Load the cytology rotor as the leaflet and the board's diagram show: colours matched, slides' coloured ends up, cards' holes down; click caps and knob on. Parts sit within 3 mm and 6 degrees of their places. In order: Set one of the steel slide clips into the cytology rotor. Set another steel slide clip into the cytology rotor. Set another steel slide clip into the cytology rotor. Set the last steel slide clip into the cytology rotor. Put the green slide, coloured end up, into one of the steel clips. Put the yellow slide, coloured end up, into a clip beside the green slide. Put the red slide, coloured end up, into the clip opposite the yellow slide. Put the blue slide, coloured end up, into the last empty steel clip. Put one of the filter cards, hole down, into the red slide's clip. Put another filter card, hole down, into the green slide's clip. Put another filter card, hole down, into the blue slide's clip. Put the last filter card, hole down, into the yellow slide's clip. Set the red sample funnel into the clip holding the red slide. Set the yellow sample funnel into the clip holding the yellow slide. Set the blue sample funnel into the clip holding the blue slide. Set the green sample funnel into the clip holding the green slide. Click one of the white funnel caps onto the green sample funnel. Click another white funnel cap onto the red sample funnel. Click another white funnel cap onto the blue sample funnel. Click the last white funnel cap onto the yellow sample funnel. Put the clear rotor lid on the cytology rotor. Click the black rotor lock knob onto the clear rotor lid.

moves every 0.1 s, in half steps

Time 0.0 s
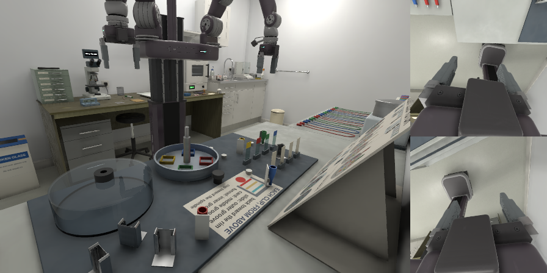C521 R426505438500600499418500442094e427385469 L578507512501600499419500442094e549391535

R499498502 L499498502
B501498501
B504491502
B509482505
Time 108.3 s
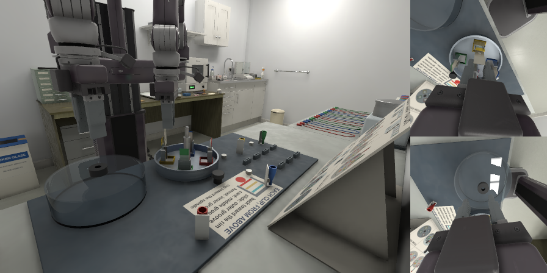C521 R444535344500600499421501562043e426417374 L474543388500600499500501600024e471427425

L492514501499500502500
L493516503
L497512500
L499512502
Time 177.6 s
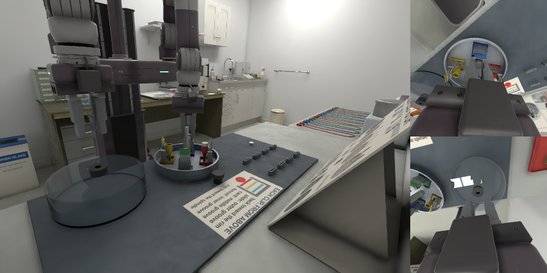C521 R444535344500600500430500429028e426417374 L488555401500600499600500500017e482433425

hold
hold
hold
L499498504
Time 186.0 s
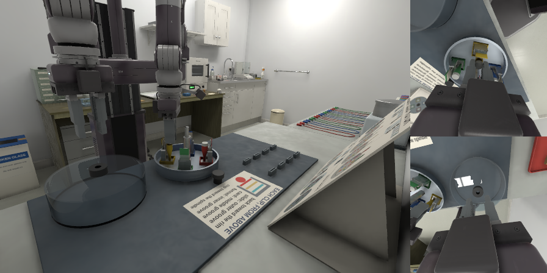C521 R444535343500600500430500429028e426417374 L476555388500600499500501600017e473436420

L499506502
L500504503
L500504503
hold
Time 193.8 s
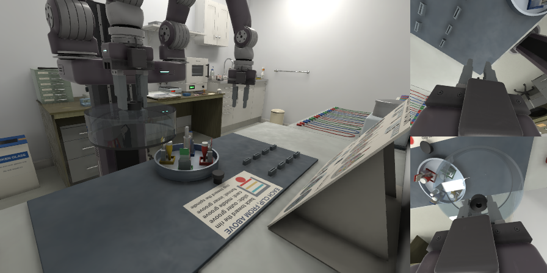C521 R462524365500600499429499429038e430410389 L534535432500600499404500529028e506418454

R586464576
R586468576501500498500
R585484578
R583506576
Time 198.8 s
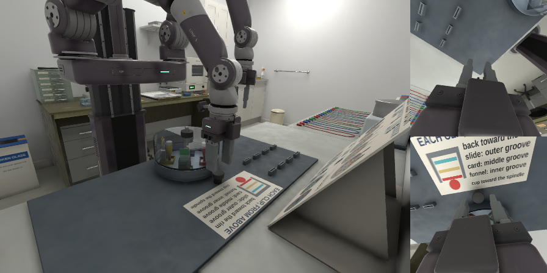C521 R512563366500600500429500429051e468455385 L534535432500600499404500529028e506418454

R496498502
hold
R499508502
R498526503
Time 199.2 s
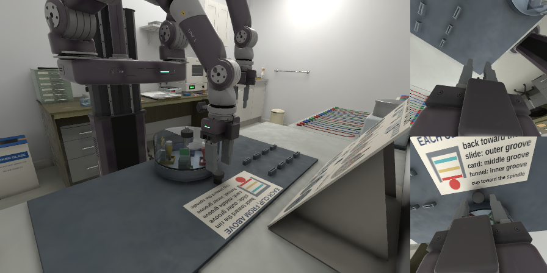C521 R512564366501600500429501429051e468455385 L534535432500600499404500529028e506418454

R498538503
R498540503
R499528502
R497514500
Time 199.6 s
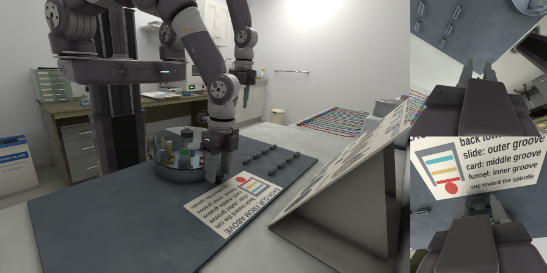C521 R512572366500600500429501429051e469462385 L534536432500600499404500529028e506418454

R497502500
hold
hold
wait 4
R497496500500500500475
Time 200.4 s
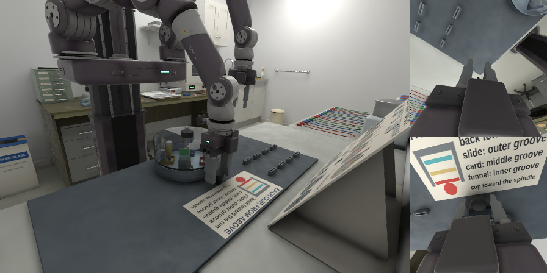C521 R512572366501600500429501429051e469462384 L534535432500600499404500529028e506418454

hold
hold
hold
R498486499
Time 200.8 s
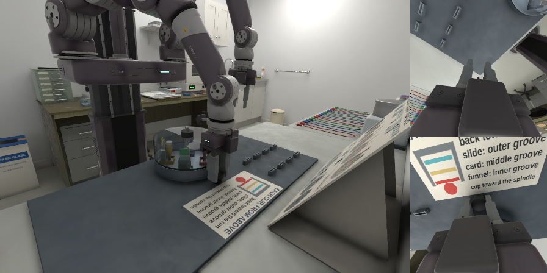C521 R512572366501600500429501429032e469462385 L534535432500600499404500529028e506418454

R497464500500500500492
R496436502
R495412504
R491396506
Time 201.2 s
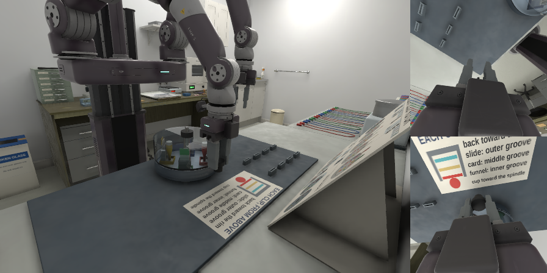C521 R512560366501600500429501429032e467451385 L534536432500600499404500529028e506418454

R487390511
R480388518
R470390528
R457404543
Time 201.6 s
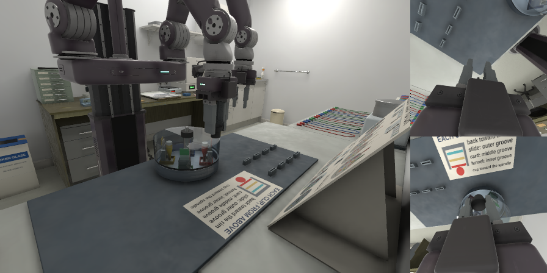C521 R508537370502600500429501429032e460432390 L534536432500600499404500529028e506418454

R440426560
R429458572
R423492577
R434526566
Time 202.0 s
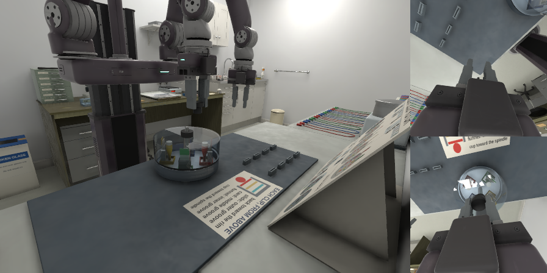C521 R494528384501600500429501429032e450418398 L534535432500600499404500529028e506418454

R457552543
R478550521
R493526507
R496504502
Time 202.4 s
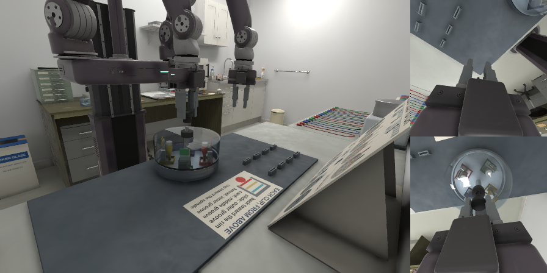C521 R489536389500600500429500429032e451421400 L534536432500600499404500529028e506418453

hold
hold
hold
R498506499498500499500
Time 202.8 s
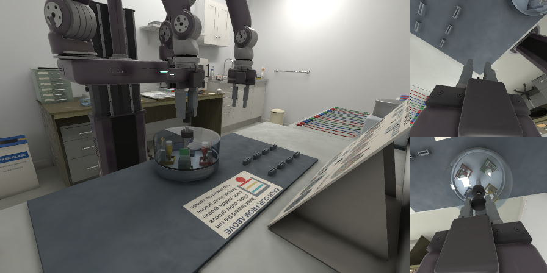C521 R489536389501600500429501429032e451421400 L534535432500600499404500529028e506418454

R498514499
R500516500
R499514502
R497512500
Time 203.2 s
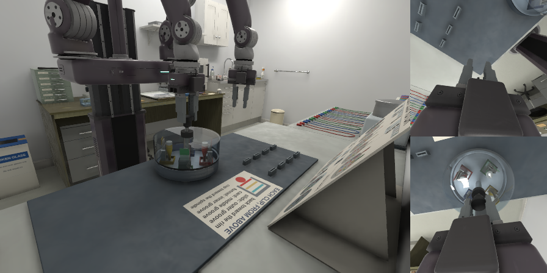C521 R489539389501600500429500429032e453423400 L534535432500600499404500529028e506418454

R497510500
R497506500
hold
hold
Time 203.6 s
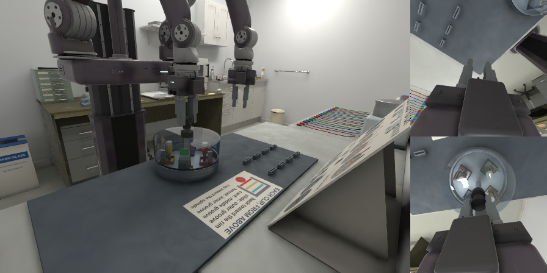C521 R489541389501600499429500429032e454424400 L534536432500600499404500529028e506418453

L497498500
R497500500
R497506500
R497514500
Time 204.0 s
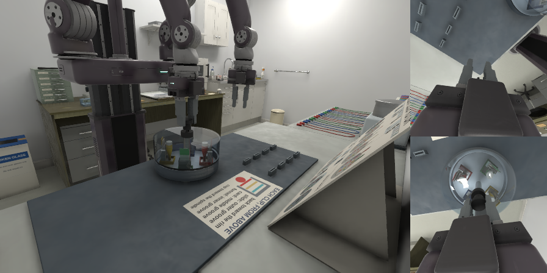C521 R489542389501600499429500429032e454424399 L534535432500600499404500529028e506418454

R500520500
R500518500
R497520500
hold
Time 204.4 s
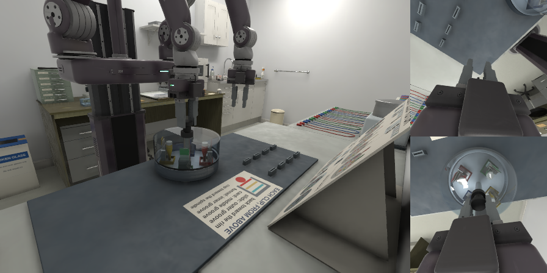C521 R489543389501600499429500429032e455425399 L533535433500600499404500529028e506418453

hold
R497524500
R500526500
hold
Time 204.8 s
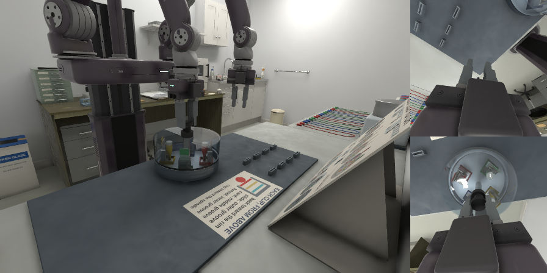C521 R489543389501600499429501429032e455426399 L533535433500600499404500529028e506418453

R500524500
R500516500
R498506499
R498498499
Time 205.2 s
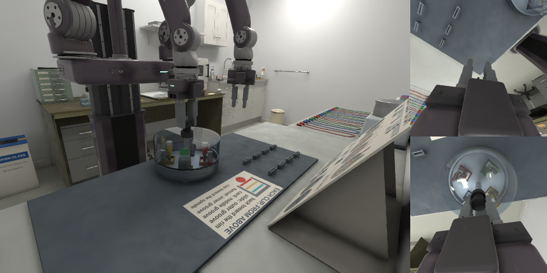C521 R489543389501600499429501429032e454425399 L534536432500600499404500529028e506418453

R500492500
R500490500
hold
hold
hold
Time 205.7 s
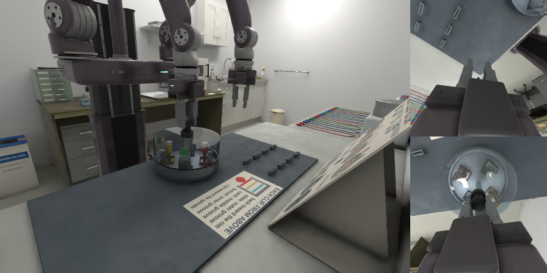C521 R489543389501600500429500429032e454425399 L534535432500600499404500529028e506418454

R500494500
R500498500500500500511
R500500500
hold
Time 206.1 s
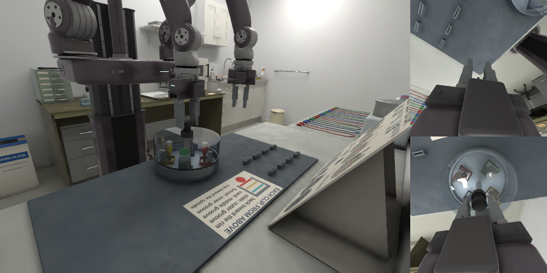C521 R489543389501600500429501429043e455425399 L534535432500600499404500529028e506418454

hold
R494494501
R493472500
R490448493498504499500
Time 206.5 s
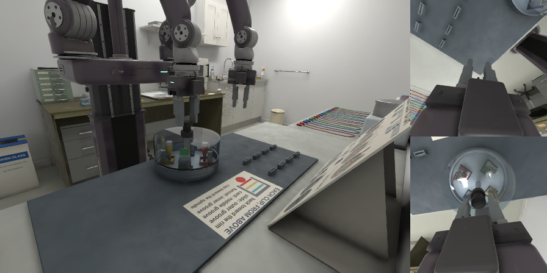C521 R489539389501600500429501429043e453424399 L534536432500600499404500529028e506418454

R466440468498516499500
R437446440500528500500
R415462420502538501500
R407476409502544501517
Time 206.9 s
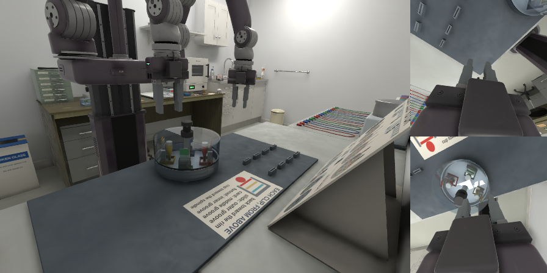C521 R475529376502600500415501447043e442415395 L534535432500600499404500529028e506418454

R403488406500546503500
R403492409499544502500
R403492409499544502500
R405492410499544502500
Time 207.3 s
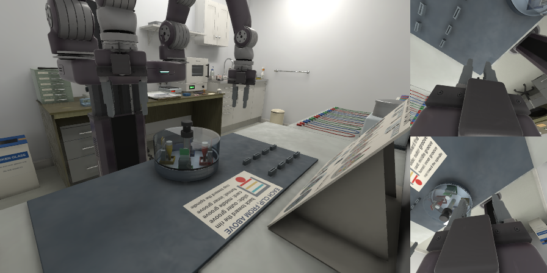C521 R456528356502600500403502476060e430412385 L534535432500600499404500529028e506418454

R415496420498540503500
R432502437498532503500
R460504464499518502500
R485502487499506502500
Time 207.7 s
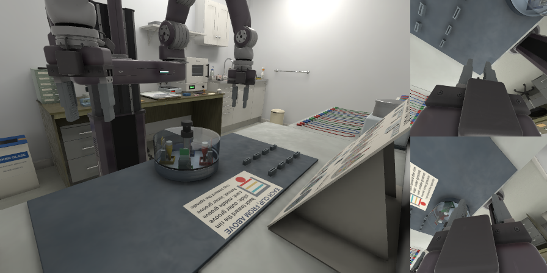C521 R445528344501600500400501495060e423413378 L534535432500600499404500529028e506418454

hold
hold
hold
hold
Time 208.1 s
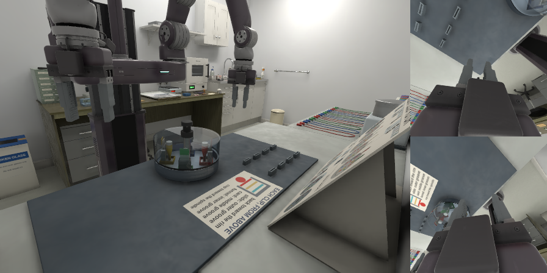C521 R445528344501600500400501495060e423413378 L534535432500600499404500529028e506418454

hold
hold
hold
hold
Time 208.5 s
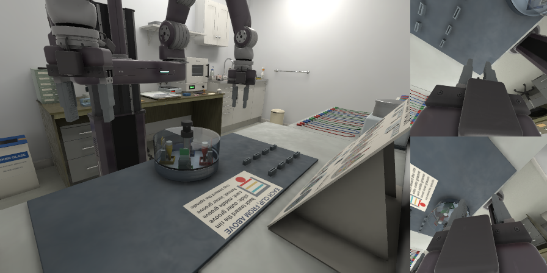C521 R445528344501600500400501495060e423413378 L534535432500600499404500529028e506418454

hold
hold
hold
hold
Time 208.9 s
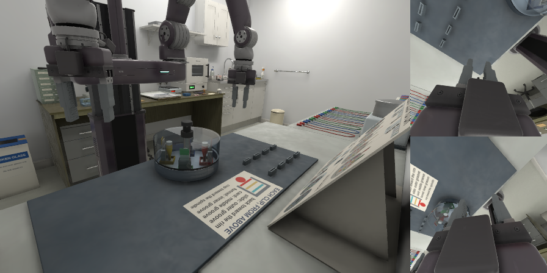C521 R445528344501600500400501495060e423413378 L534535432500600499404500529028e506418454

done
